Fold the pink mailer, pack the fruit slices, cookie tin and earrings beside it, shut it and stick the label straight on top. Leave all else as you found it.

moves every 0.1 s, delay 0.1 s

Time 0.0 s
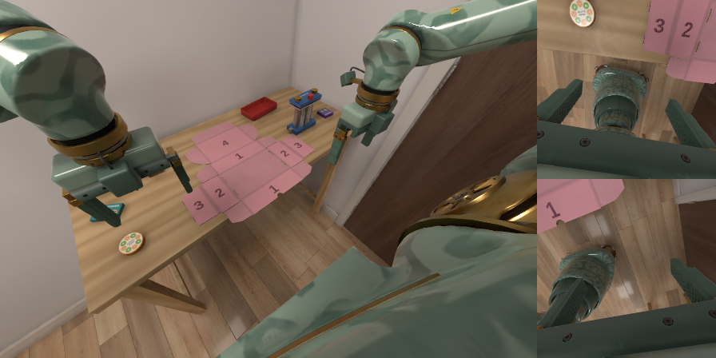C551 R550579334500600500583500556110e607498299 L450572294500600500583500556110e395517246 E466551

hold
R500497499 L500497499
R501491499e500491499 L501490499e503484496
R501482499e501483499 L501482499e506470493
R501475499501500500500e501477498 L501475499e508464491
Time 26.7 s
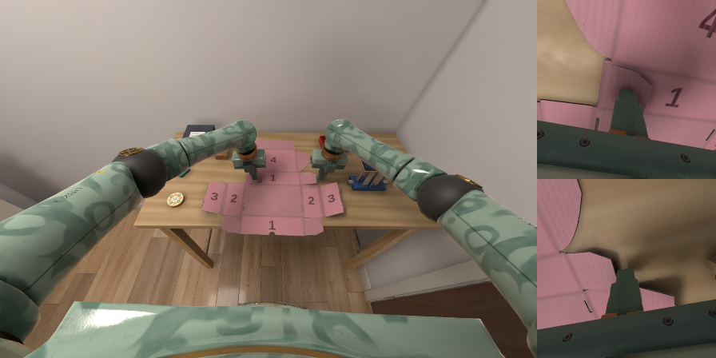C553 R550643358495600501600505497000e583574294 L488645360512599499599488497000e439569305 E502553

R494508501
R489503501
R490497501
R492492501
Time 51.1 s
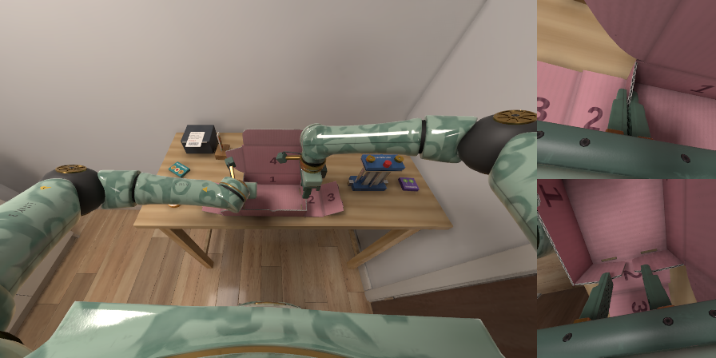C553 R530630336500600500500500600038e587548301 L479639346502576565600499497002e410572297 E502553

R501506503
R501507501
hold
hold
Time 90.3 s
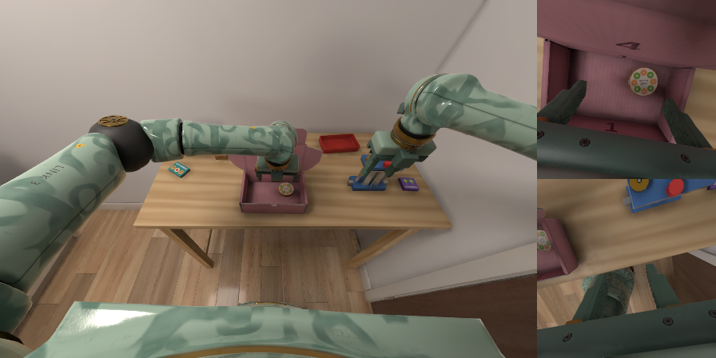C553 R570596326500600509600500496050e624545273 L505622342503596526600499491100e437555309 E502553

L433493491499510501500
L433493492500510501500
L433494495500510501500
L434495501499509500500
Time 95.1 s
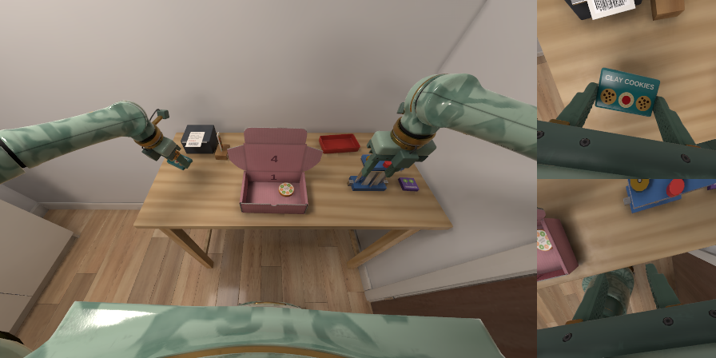C553 R571596326500600509600500496050e624545273 L423621360512597523588501453073e381550284 E502553

L556494461499489499500
L560497468499489500500
L564502478499490500500
L567505486499490500500e543505535
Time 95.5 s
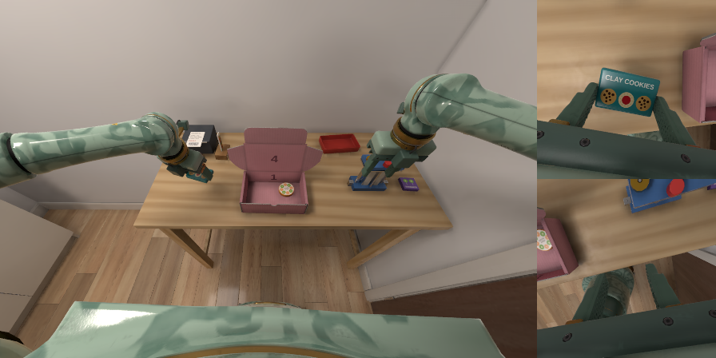C553 R571596326500600509600500496050e624545273 L445619343508596525595500468073e385550288 E502553

L567506491500490499500e551505535
L567506492500489499500
L566506492500489500500
L563506492500490500500
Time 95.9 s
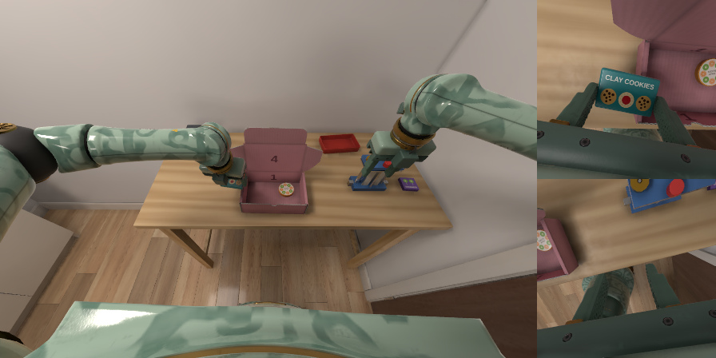C553 R571596326500600509600500496050e624545273 L476621337504597526599500485073e405552302 E502553

L550504494500492499500
L535503495500494499500
L517501497
hold
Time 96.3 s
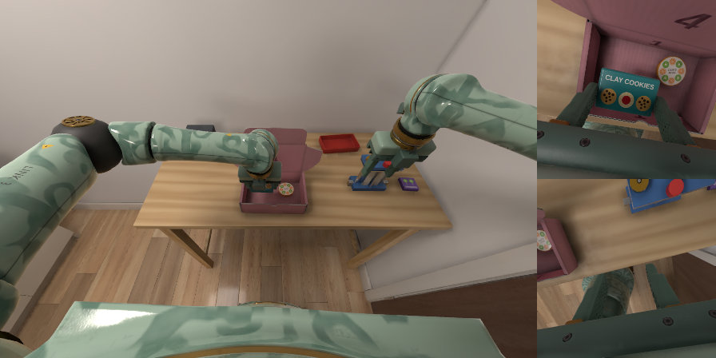C553 R570596326500600509600500496050e624545273 L497623334501597526600500497073e426554308 E502553

hold
hold
L500506500
L499515500
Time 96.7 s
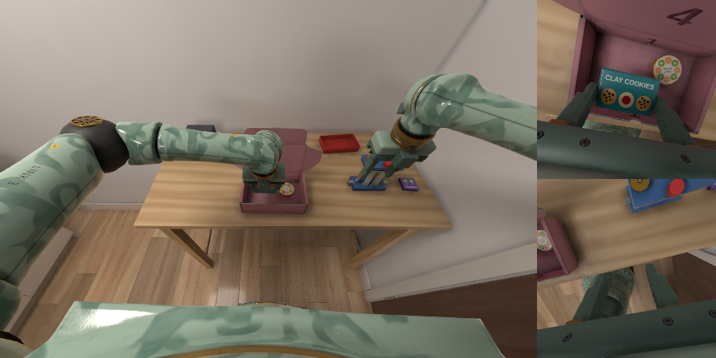C553 R571596326500600509600500496050e624545273 L498623334501597526600500497073e427555308 E502553

L499528500
L499536500
L499537500
L499532500
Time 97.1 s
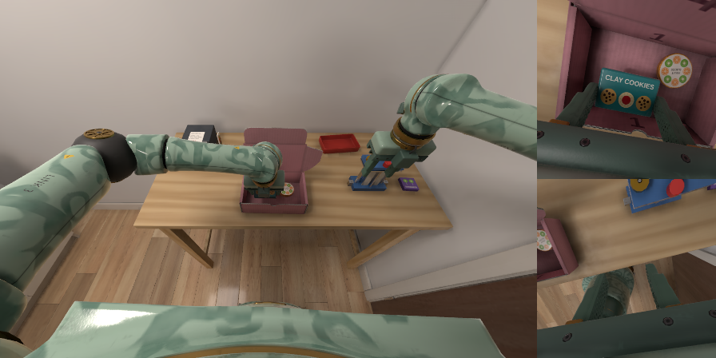C553 R571596326500600509600500496050e624545273 L498632334501597526600500497073e428561307 E502553

L500523499
L500513499
L500505500
hold
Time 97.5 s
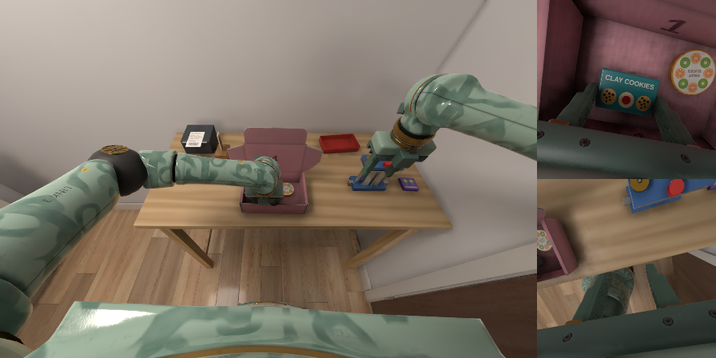C553 R571596326500600509600500496050e624545273 L498644334501597526600500497073e430567305 E502553

hold
R509503503501500500530 L500500500500500500512
R520507508 L500498499
R535510514502501500500 L500490498
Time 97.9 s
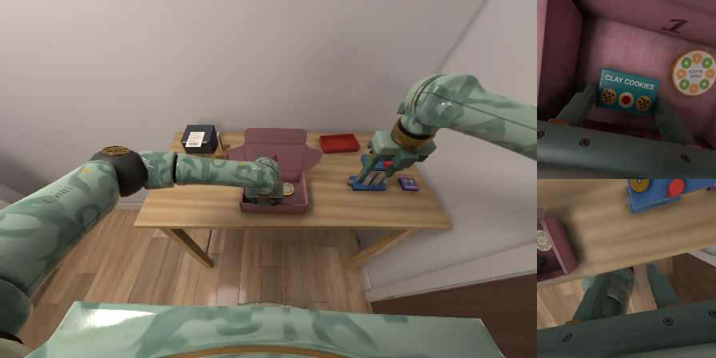C553 R572596327500600509600500496064e624545272 L498645334501597526600500497085e430568305 E502553

R545510518504501500500 L500478498
R553507521505501499500 L498462497
R557503523505501499500 L495450496499500500500
R558501524505501499500 L482450496498500500500
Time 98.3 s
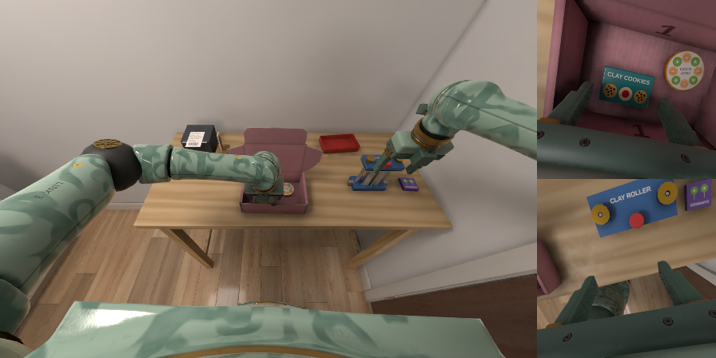C553 R589600334501599514600500495080e628547266 L498636333501597526600500497085e428563306 E502553

R559500524505501499500 L468457496497500500500
R558499524505502499500 L454466496496500501500
R556500523505502499500 L446472497495500501465
R551505521505501500500 L442474497495500500500
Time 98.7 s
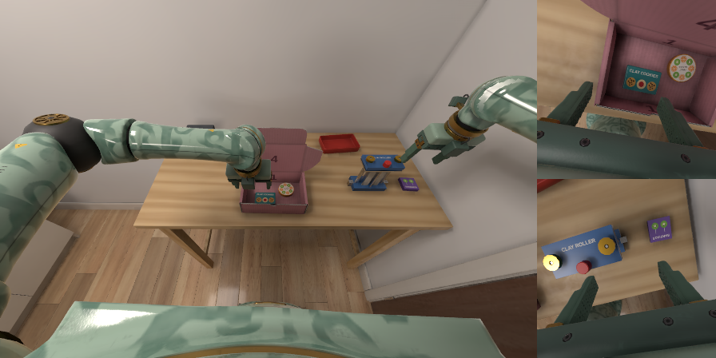C553 R613601344501598520600500493080e629547263 L486618332501597523600500497085e414551306 E502553

R544514518504501500500 L441475497495500500500
R530530513503501499500 L440475497495501501500
R516545507 L440475497494501501500
R505553502 L442476497494500501500
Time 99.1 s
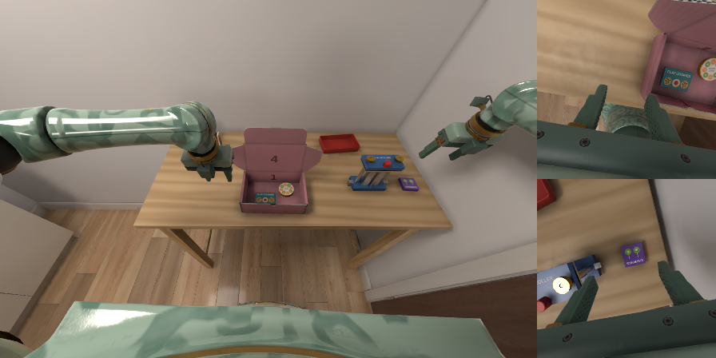C553 R632607352502597525600501491080e627551266 L462607332501599517600500496050e393544296 E502553

R501554500 L446476497495500500500
R499544500 L457481498496500500500
R498530500 L470488498
R498515500501500500500 L484494499
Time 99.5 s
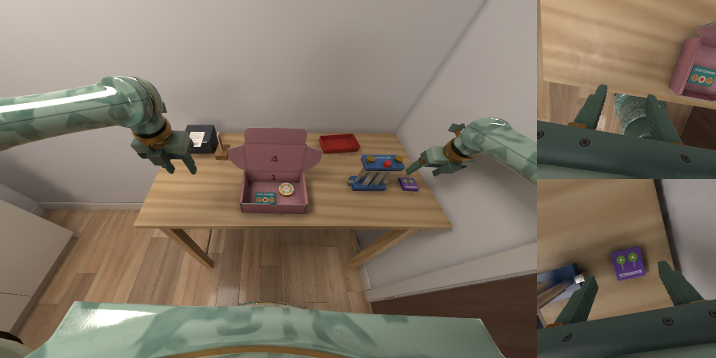C553 R633626352502597525600500491080e624559268 L442599331501599511600499496050e380538284 E502553

R499505500
L499499500
hold
R500501500500500500497
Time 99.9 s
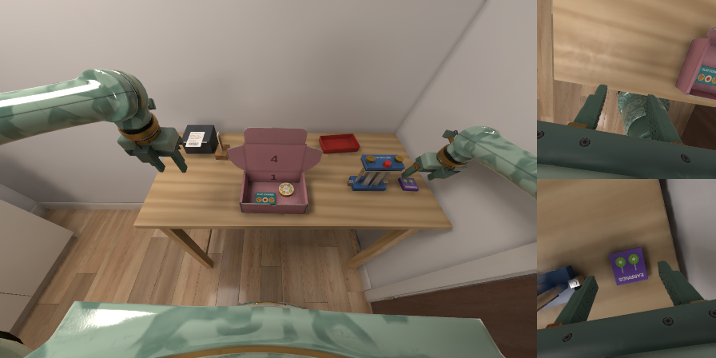C553 R633632352502597526600500491080e623561269 L437597331501600509600500496050e377538282 E502553

R501506500 L500500499
R501513500
R501521500
R502526500
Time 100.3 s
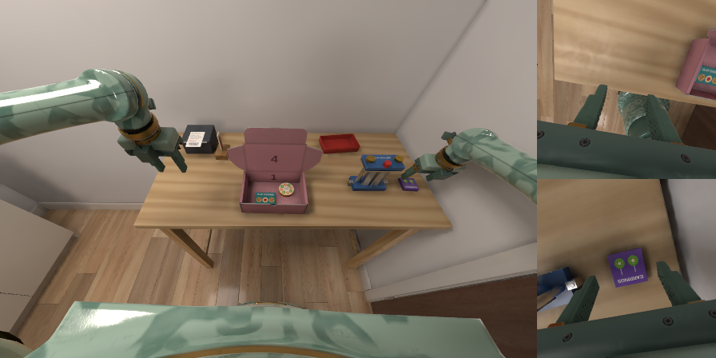C553 R633635353502597526600500491077e622562270 L437597331501600509600500496050e378538282 E502553

R501523500e491508507
R500515500
R500507500
R500502499
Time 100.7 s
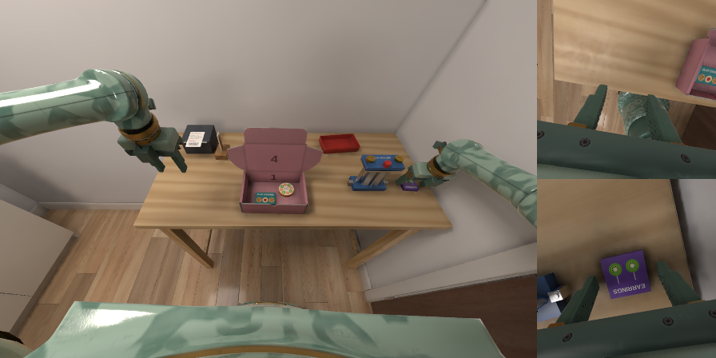C553 R634644353502597526600500491077e618566272 L437597331501600509600500496050e378538281 E502553

hold
R500499500500500500474
hold
hold
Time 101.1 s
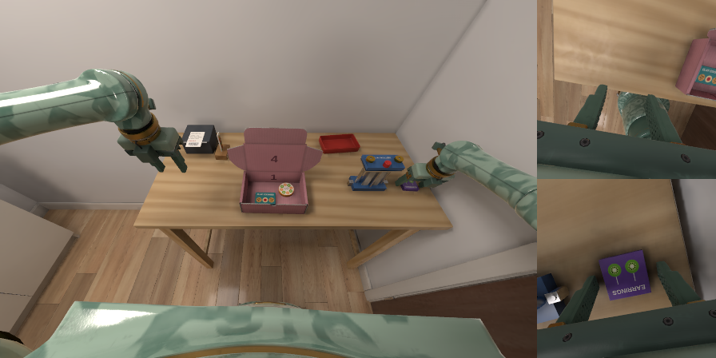C553 R634645353502597526600500491065e618566273 L437597331501600509600500496050e378538282 E502553

hold
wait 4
R500492501
R501483504
R501470507
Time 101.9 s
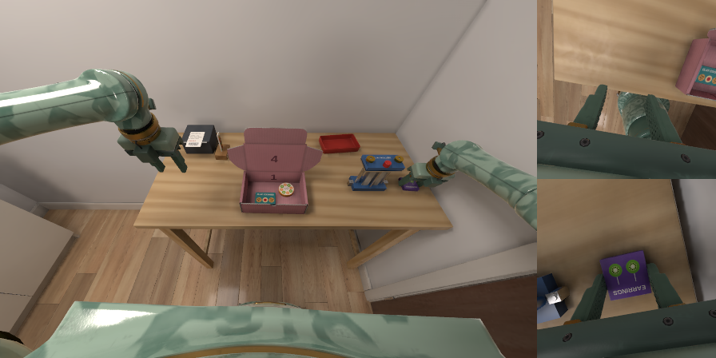C553 R634645353502597526600500491053e618566272 L437597331501600509600500496050e378538281 E502553

R501461509
R501454509
R501451509
R501445507
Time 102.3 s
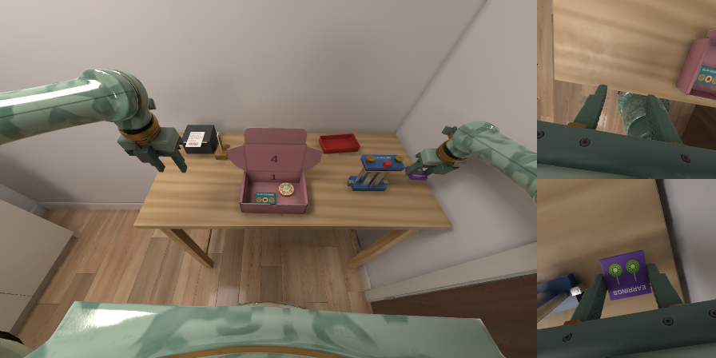C553 R634629356502597526600500491053e620560273 L437597331501600509600500496050e378538281 E502553

R498444503
R489449496
R477459491e512482487
R462476484500499500500e513487483
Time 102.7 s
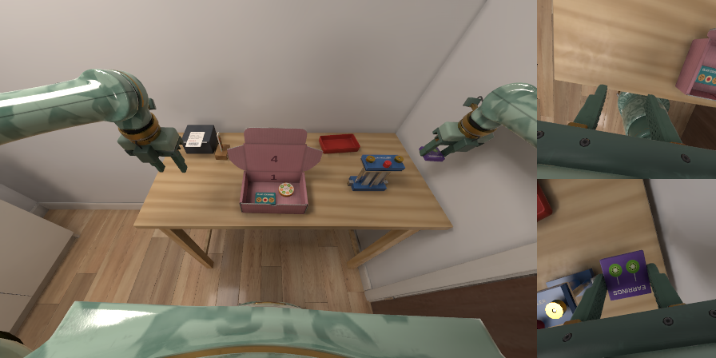C553 R633607358502597526600500491053e624552271 L437597331501600509600500496050e378538281 E502553

R448490478
R440499475
R439501474500499501500
R438501474
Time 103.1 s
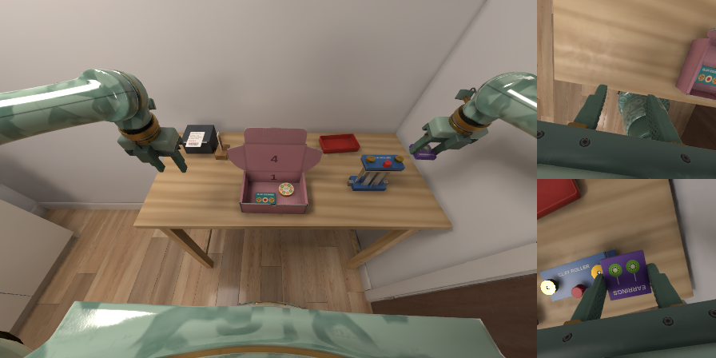C553 R613600350503596526600499492053e628548265 L437597331501600509600500496050e378538282 E502553

R438501473
R437501474499499500500
R437501474
R437501474499499501500
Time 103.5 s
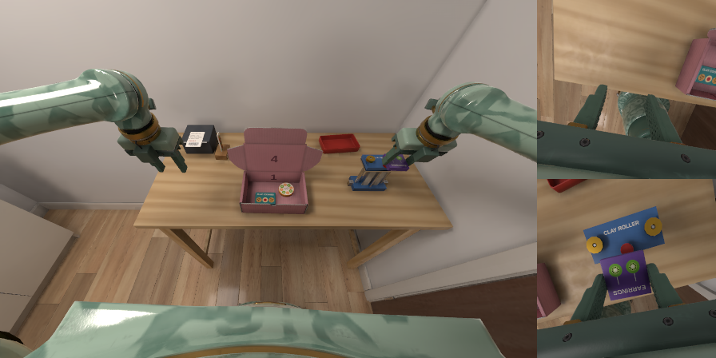C553 R588600339503596527600499493053e628548265 L437597331501600509600500496050e378538282 E502553

R437501474500499501500
R437502478500498501500
R438503485
R438505498
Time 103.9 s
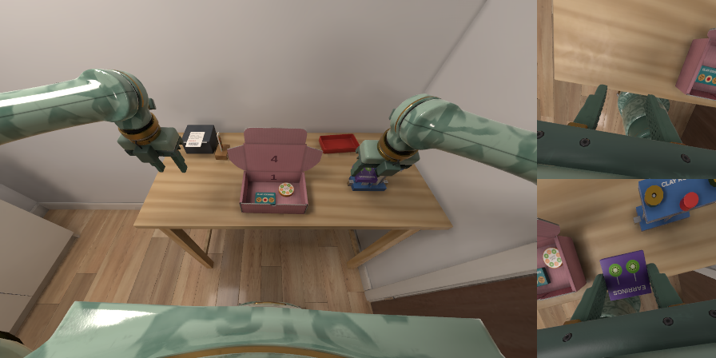C553 R566600330502596527600499494053e622550275 L437597331501600509600500496050e378538282 E502553

R438507509
R437509516500499500500
R438508519
R438508520
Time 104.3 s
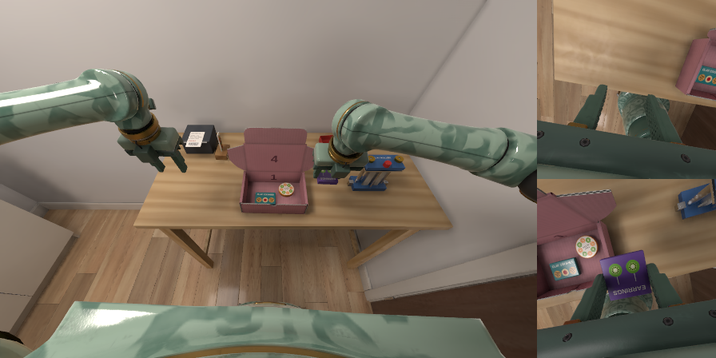C553 R537604331502597526600499495053e604552291 L437597331501600509600500496050e378538281 E502553

R438509521500499501500
R438510521500498501500
R441513520
R453522515
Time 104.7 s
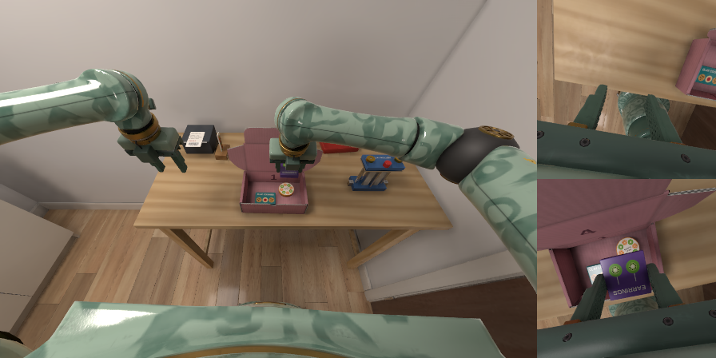C553 R512607340502597525600499497053e579555302 L437597331501600509600500496050e378538282 E502553

R467531511
R484532506
R495527502
R501517500
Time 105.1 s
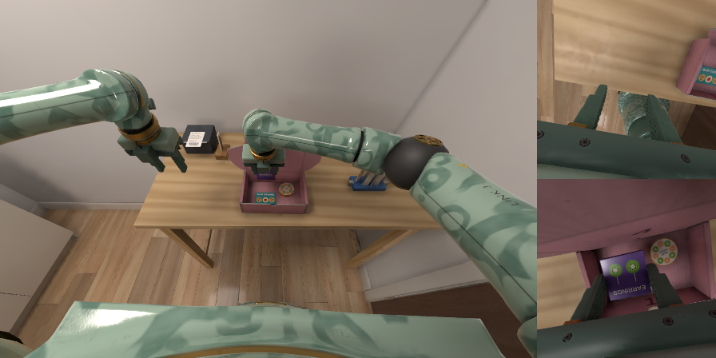C553 R497618345501597525600499497053e563561303 L437597331501600509600500496050e378538281 E502553

hold
hold
hold
R500506501
